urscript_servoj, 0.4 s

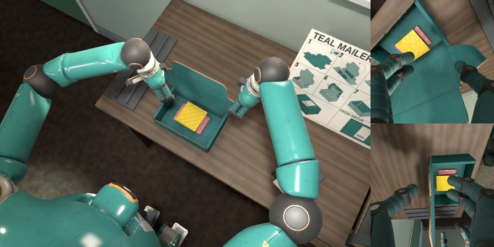R joints 101 50 -82 67 112 -81 -141, 574 -145 234, 1 22 -98, -100 3 0, 45, tips 0 -31 145, 12 31 146, -12 30 147. L joints 80 41 -49 91 -104 99 108, 521 92 206, 15 -10 -98, 68 73 3, 63, tips 0 44 146, 12 -35 147, -12 -37 147. Torso joints 483. Base. Camera 244 -221 1042, 23 22 -95, 50 -86 -8
servoj([1.7654, 0.8667, -1.4350, 1.1750, 1.9589, -1.4198, -2.4562]) # right
rq_move(165) # right
set_thumb([0.000, -0.031, 0.145]) # right
set_index([0.012, 0.031, 0.146]) # right
set_middle([-0.012, 0.030, 0.147]) # right
servoj([1.3994, 0.7136, -0.8519, 1.5848, -1.8170, 1.7296, 1.8824]) # left
rq_move(128) # left
set_thumb([0.000, 0.044, 0.146]) # left
set_index([0.012, -0.035, 0.147]) # left
set_middle([-0.012, -0.037, 0.147]) # left
set_torso([0.483])
set_base([0.000, 0.000, 0.0000])

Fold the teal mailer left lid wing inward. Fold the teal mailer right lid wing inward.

servoj([1.7826, 0.8634, -1.4647, 1.1673, 1.9748, -1.4067, -2.4699]) # right
servoj([1.4492, 0.7622, -0.7998, 1.3653, -1.6815, 1.7186, 1.2434]) # left
rq_move(154) # left
set_thumb([0.000, 0.037, 0.145]) # left
set_index([0.012, -0.031, 0.147]) # left
set_middle([-0.012, -0.030, 0.147]) # left
set_base([0.000, 0.000, -0.0001])
